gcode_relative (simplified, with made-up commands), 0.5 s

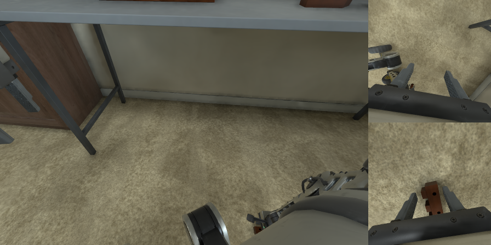R 97 -408 31, 0 0 -100, 88 -47 0, 60. L 431 170 682, 0 0 -100, 94 -34 0, 72. Base. Head -24 46. Camera 114 -33 892, 64 -28 -72, -41 -91 0

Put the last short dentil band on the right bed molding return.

T1 G91 G1 X-0.5 Y-0.6 Z-13.9 A0.2 B0.4 C0.0 S60.3
